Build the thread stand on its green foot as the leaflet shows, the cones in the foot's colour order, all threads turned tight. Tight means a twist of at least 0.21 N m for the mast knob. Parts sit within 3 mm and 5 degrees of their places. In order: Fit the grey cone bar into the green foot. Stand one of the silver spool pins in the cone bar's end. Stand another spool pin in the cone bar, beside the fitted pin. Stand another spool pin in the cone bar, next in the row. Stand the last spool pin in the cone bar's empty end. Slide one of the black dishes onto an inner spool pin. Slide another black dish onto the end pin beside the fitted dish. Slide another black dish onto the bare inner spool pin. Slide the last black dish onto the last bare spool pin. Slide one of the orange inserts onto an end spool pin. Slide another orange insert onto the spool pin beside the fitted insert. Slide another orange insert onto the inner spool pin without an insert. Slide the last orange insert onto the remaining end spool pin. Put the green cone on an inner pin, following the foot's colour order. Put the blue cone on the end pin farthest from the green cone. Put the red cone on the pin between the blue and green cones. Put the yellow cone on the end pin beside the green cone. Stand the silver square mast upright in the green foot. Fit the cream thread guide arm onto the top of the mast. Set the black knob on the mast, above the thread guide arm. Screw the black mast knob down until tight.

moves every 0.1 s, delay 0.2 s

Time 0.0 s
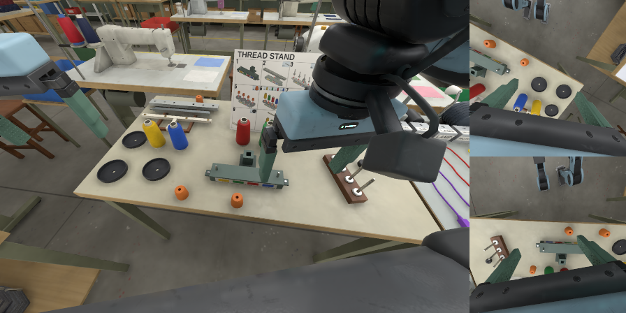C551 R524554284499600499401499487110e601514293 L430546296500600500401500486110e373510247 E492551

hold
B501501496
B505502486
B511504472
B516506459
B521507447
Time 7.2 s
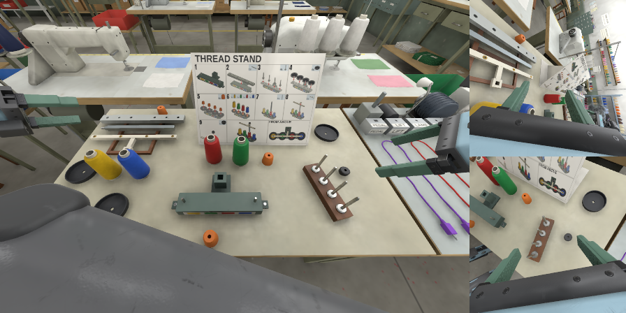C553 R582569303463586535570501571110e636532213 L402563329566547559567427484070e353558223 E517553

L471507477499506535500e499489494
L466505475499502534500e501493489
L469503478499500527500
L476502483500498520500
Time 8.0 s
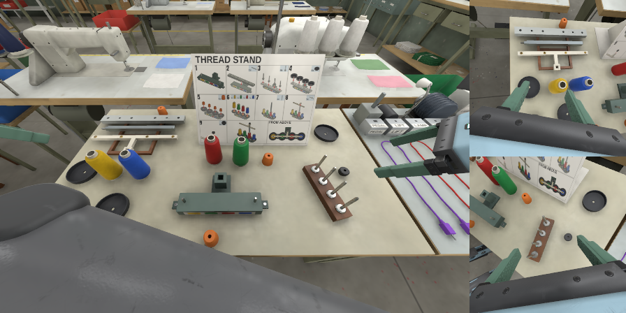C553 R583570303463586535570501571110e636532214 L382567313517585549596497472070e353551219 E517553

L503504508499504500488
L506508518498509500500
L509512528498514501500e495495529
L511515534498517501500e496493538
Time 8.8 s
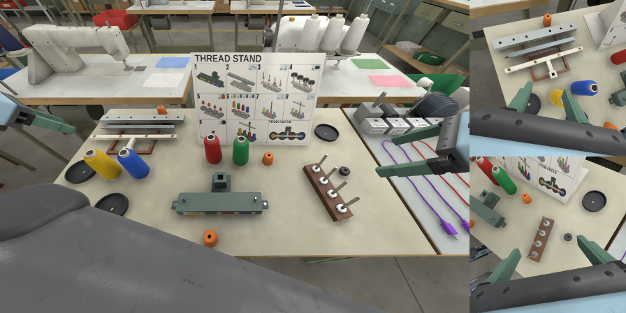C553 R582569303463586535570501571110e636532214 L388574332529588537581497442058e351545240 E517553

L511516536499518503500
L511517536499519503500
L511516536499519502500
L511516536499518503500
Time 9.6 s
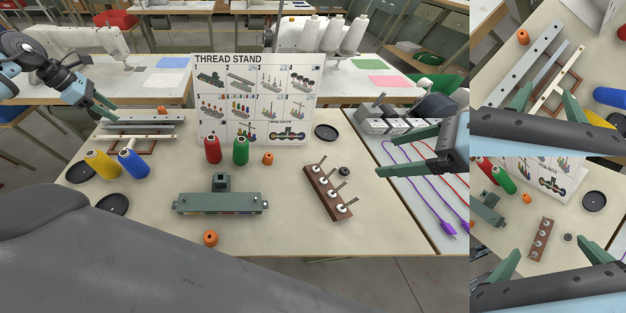C553 R582569303464586535570501571110e636532214 L397588362537592513541497409058e361538275 E517553

L507519532500517503500
L507519530500516503500
L505519524501514503500
L504518517501511502500
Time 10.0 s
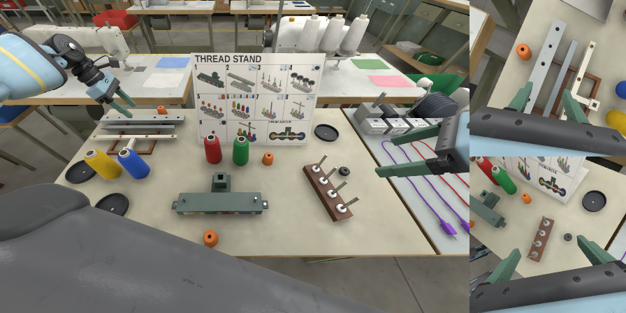C553 R582569303464586535570501571110e636532214 L401597376536593503514497401058e377539295 E517553

L501512509500506502500
L500505503500502501500
hold
hold
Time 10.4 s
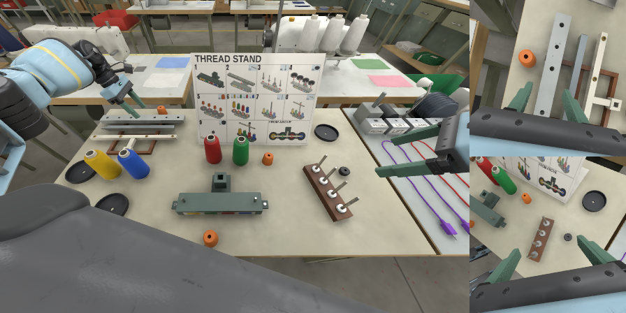C553 R582570303464586535570501571110e636532213 L403603382534594498500497400058e393544307 E517553

L500502500
L500512499
L499521498
L499521499501501500500
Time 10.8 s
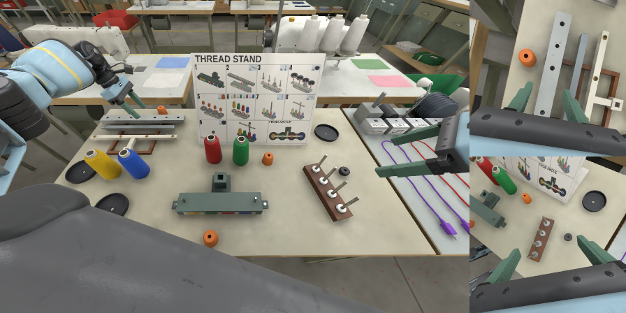C553 R582569303463586535570501571110e636532214 L403604382534594498501498400058e394544307 E517553

L500515500
L500507500500500500500
L500502500
hold
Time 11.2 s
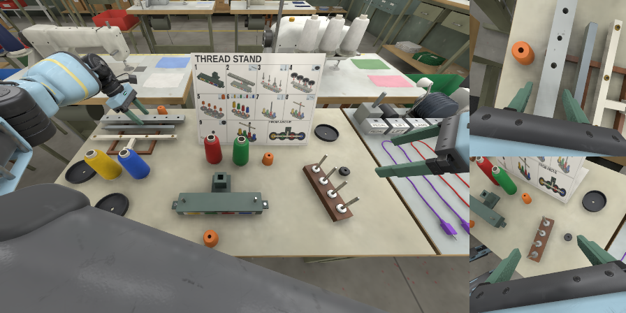C553 R583569303463586535570501571110e636532214 L403612382534594498500499400058e394548307 E517553

hold
R500500500500500500460 L500500500500500500462
R500500500500500500460
R500500500500500500460
R500500500500500500460
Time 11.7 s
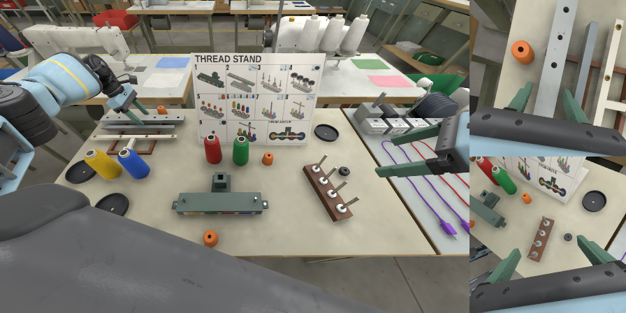C553 R583569303463586535570501571101e636532214 L402612382534594498500498400048e394548307 E517553

R500500500500500500460
R500500500500500500463
hold
hold
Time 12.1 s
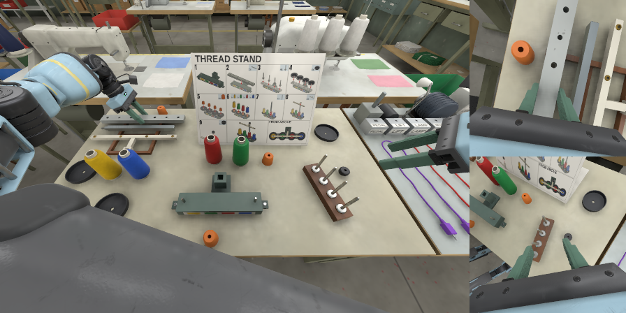C553 R582569303463586535570501571043e636532214 L402612382534594498500498400036e394548307 E517553

R499501500500501500500 L500498500
R495503502500503500500 L500487500
R488507504500505500500 L501473500
R479514507500508499500 L503457497e487475494
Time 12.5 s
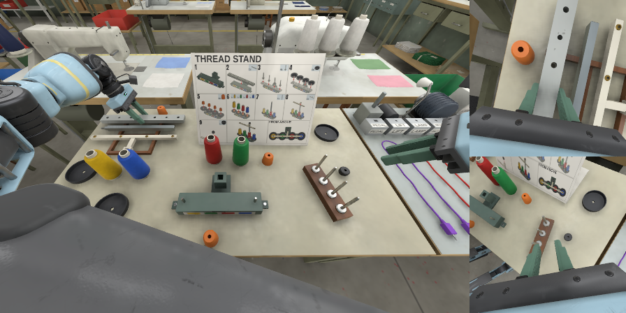C553 R582570303464586535571501571028e636532213 L402612382534594498500498400035e394548307 E517553

R473519510500511499500 L505446493
R471522511500513500500 L510445486500500500500
R474523509500512500500 L516453479
R483519506500509500500 L523464471
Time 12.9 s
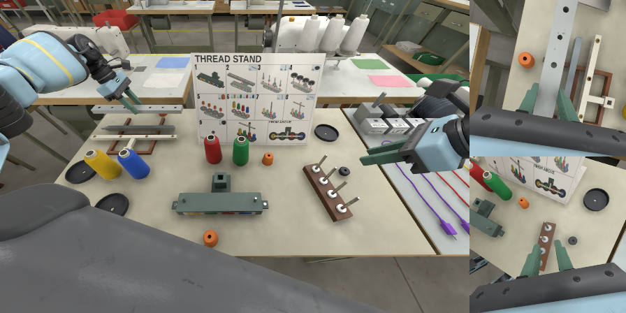C553 R574575306469587539579500562028e635532220 L404596381533594498500498400035e389539304 E517553

R493513502501505500500e497500507 L528473465e471498476
R498506500501503501500 L532484460e475503476
L533492458e479503478
R500500500500500500500 L535498456e482503480
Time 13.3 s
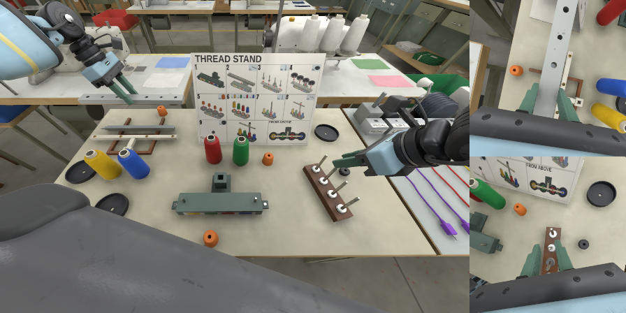C553 R566584309474587543586500551028e633532227 L413580369533594499500499400035e377533294 E517553

L535501457e486502482
L535502457
L535503456
L535503457
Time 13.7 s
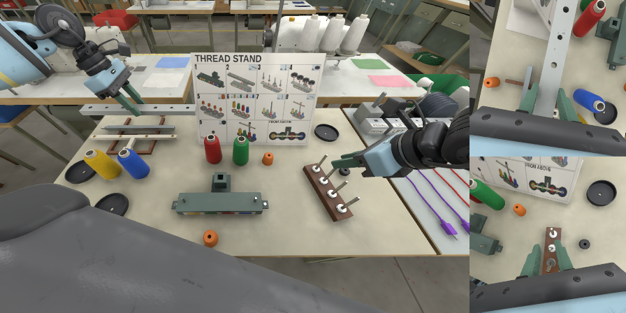C553 R566584309474586543587501550028e632532227 L429579348533594499501499400035e367535284 E517553

L537503458
L537503459
L538503459
Re501500500 L539503461e509494511
